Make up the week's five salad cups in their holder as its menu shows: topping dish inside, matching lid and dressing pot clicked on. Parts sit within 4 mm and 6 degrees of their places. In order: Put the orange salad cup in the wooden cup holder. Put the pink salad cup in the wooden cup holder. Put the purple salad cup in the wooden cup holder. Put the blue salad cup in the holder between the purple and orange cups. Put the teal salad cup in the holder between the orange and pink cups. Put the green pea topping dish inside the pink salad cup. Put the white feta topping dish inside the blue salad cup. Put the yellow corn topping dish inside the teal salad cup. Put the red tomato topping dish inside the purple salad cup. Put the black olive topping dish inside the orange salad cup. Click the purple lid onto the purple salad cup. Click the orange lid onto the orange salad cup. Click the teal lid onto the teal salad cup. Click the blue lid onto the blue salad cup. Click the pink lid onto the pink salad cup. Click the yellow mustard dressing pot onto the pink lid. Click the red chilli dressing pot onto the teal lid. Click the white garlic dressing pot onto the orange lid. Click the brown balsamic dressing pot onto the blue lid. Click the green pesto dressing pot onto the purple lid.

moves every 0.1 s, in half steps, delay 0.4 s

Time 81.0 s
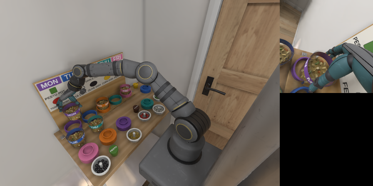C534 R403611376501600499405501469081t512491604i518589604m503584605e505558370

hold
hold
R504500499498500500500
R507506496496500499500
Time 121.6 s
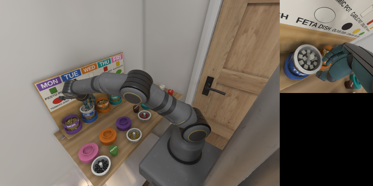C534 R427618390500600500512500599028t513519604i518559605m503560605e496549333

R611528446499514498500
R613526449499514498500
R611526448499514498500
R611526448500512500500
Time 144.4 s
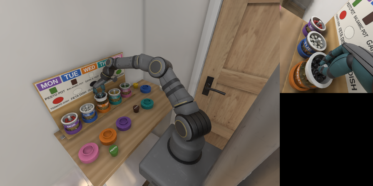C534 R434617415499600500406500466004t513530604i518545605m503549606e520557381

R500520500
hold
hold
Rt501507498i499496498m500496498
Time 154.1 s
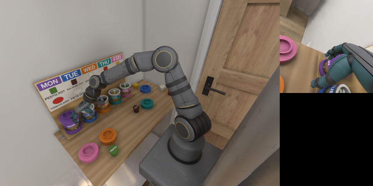C534 R429619363500600500408500462069t513498604i517580605m503580605e523540363

R534532496
R515514499
hold
hold
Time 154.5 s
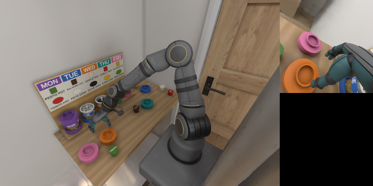C534 R449630358500600501409500459069t513498604i517580605m503580605e534536363

hold
hold
hold
R500510502t500506500i500495500m501495500
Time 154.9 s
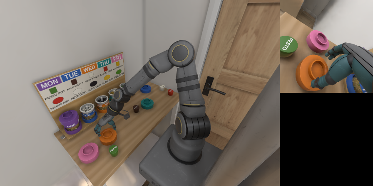C534 R453634358500600500409500458069t513498604i517580605m503580605e536537365

R500526502
R500534502t500506500i500495500m500495500
R501530502t500506500i500495500m500495500
R501518502t500505500i500495500m500495500
Rt500505500i500495500m500495500
Rt500505500i500495500m500495500
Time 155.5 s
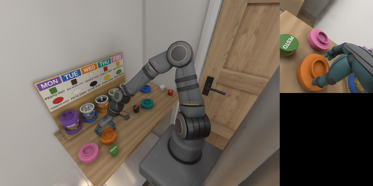C534 R453637358500600500409500458060t513503604i517575605m504576605e535538367

Rt500505500i500495500m500495500
Rt500501500i501500500m499500500
Rt500511499i500494499m500497499
Rt501521497i500487498m500494499
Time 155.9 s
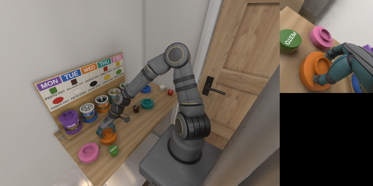C534 R453640358500600500409500458049t513509604i517570605m504570605e534540369

Rt502528494i499483497m500491498
hold
Rt502528493i499481496m501489498
R499486506
R495462511500502500500
R488436532500504500500i500482497m500490498
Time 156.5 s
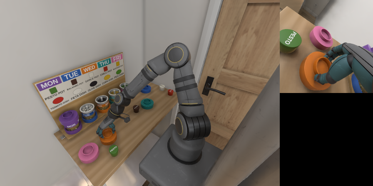C534 R453640358500600500409500458044t513512604i518567605m503569605e534540369

R480420559500506500500
R471418588500508500500
R467426605500510500500
R462436614500510500500
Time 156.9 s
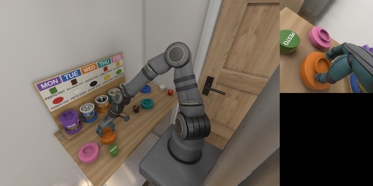C534 R453638359500600500409500458042t513513604i517566605m504568605e534539368

R462442618500510500500
R461444620500510500500
R462444618500510500500
R462448618500510500500
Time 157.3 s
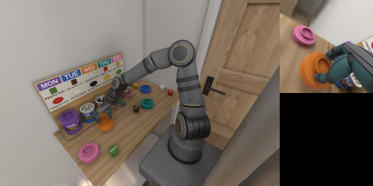C534 R448623372500600500407500463041t513513604i518566605m503567605e536536364

R459456620502510500500
R464480607502508500500
R475512578502508500500
R487526546
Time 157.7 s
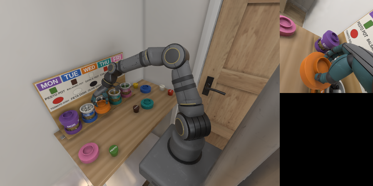C534 R441613393500600499405500468041t513513604i518566605m503567605e531542370

R493520521
hold
hold
hold
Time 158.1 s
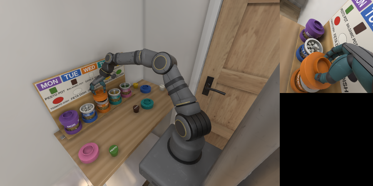C534 R435609412501600499404500473041t513513604i518566605m503567605e523552378

R504504499
R507512497
R507524497
R502534499
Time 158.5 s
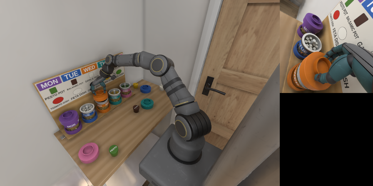C534 R434612415500600500403500474043t512512604i518567605m503568605e521554379

R500538500
R500538500
R502530500
R502530500
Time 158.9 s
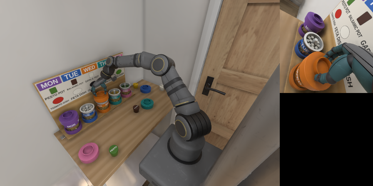C534 R435615414500600500403500474043t512511604i518567605m503568605e522554379

R502532500
hold
hold
R502516500t502522496i499486498m501492499
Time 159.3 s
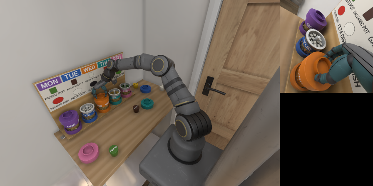C534 R435618414499600500403499475044t512511604i518567605m503568605e522555380

R502502500t501508500i500495500m500497500
R502498500t500499500i500501500m500501500
R502494500t500499500i500501500
R502490500t500499500i500502500m500502500
R500482500t500498500i500502500m500502500
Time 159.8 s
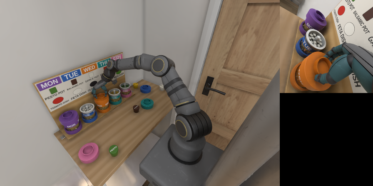C534 R435618414499600500403499475044t512511604i518567605m503569605e522555380

R500470500t500494500i500505500m500505500
R506460501t501490500i500510500m500510500
R528462505t501491500m501509500
R553472509t501495500m501504500
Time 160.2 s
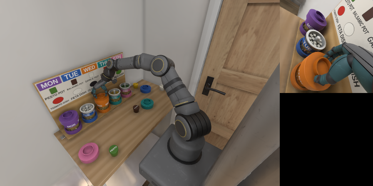C534 R435617414500600500403500474049t512509604i518570605m503571605e522555380

R586496512i500501500
R607516515
R617530518
R619536518
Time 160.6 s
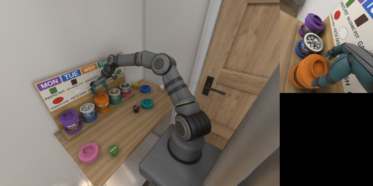C534 R437611415500600500403500474068t512500605i518579606m503580605e523553379

R619540518
R619540518
R619540518
R617540518
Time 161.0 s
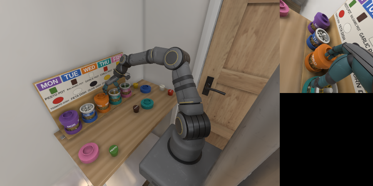C534 R456614418500600500403500474069t513499605i518580606m504580605e535546377

R617540518
R617540518
R615542517
R609542516
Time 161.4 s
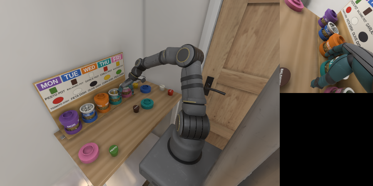C534 R478621421500600500403500474069t513499605i518580606m504580605e547543375

R589540513
R566534509
R536522504
hold
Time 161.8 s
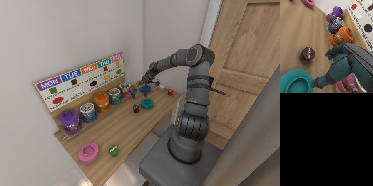C534 R499629424500600500403500474068t513499605i518579606m504580605e557544374

hold
hold
hold
hold
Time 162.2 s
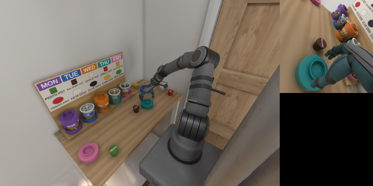C534 R510634425500600500403500474068t513499605i518579606m504580605e562546375

R498500501
hold
hold
R498500500
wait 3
R500508502t500505500i500496500m500495500
R500522502
R500530502t500505500i500496500m500495500
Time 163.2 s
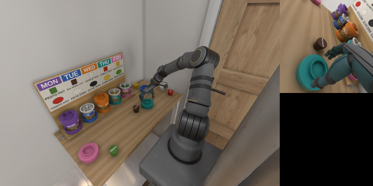C534 R510634425500600500403500474068t513499605i518579606m504580605e562546375

R500528500t500505500i500496500m500495500
R500518500t500505500i500496500m500495500
Rt500504500i500496500m500495500
Rt500504500i500496500m500495500
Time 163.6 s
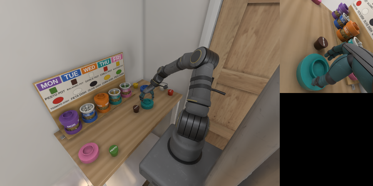C534 R510637425500600500403500474061t513503605i518576606m504576605e563547376

Rt500504500i500496500m500495500
Rt500499500i500495500m499500500
Ri500495500m500501500
Rt500501500i500499500m500499500
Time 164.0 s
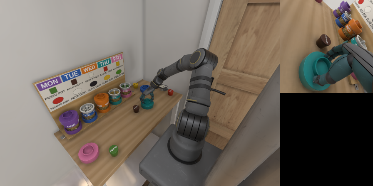C534 R510640425500600500403500474051t513507605i518571606m504570605e563548377

Rt500512499i500494499m500495499
Rt501523497i499488498m500492498
Rt502529494i499483496m500490497
R494486501i499484497
R486462499t502529493i499482496m501489498
R465436500
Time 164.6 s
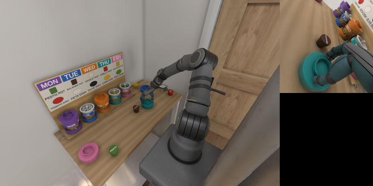C534 R510640425500600500403500474046t513509604i518567605m503568605e563548377

R436420499
R409418503
R391424507
R384432513
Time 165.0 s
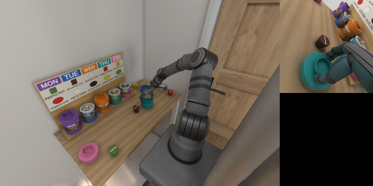C534 R509637425500600500403500474043t513511604i518566605m503567605e562547377

R383438517
R380442521
R379444525
R378452529
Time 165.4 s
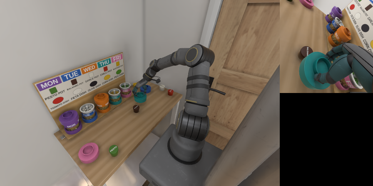C534 R495623426500600500403500474042t513512604i517566605m503567605e555543374

R377464532
R392488530
R421514522
R456526514
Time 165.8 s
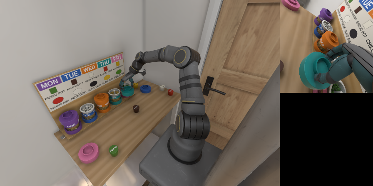C534 R474612429500600500403500474042t513512604i517566605m503567605e544547379

R482520508
R495508503
hold
hold
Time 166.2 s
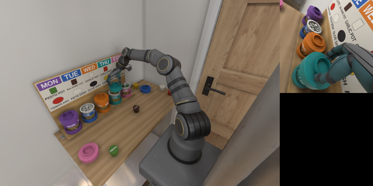C534 R453610435501600500403501474042t513512604i517566605m503567605e527559385

R504504501
R506512501
R506524501
R502534500
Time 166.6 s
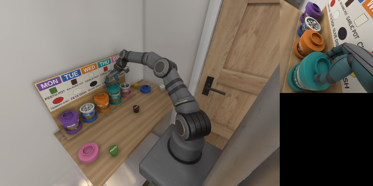C534 R452612435500600500403500474043t513511604i518566605m503567605e527560386

R500536502
R500536500
R502530500
R502528500
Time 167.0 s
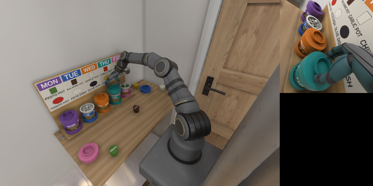C534 R452615435500600500403500474044t513510604i518566605m503567605e527560386

R502528500
hold
hold
R503514503t501522496i500486498m501491499
